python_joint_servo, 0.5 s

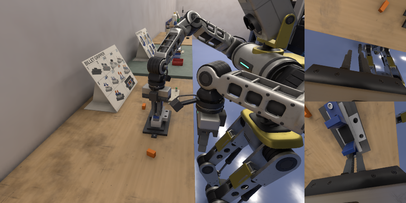R joints 119 -6 -131 77 -45 61 169, 459 36 92, 0 0 -100, -94 35 0, 9. L joints 118 76 -106 127 -78 95 40, 330 300 152, 0 0 -100, -17 -99 0, 21. Torso joints 380. Base. Camera 466 697 507, 1 -88 -48, -100 -2 0
right.servo_j([2.085, -0.098, -2.295, 1.338, -0.786, 1.067, 2.950])
right.gripper.move(0.009)
left.servo_j([2.061, 1.334, -1.851, 2.213, -1.362, 1.660, 0.705])
left.gripper.move(0.021)
torso.move(0.380)
base.move(0.000, 0.000, 0.000)

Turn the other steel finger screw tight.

right.servo_j([2.074, -0.088, -2.277, 1.338, -0.811, 1.078, 2.850])
right.gripper.move(0.024)
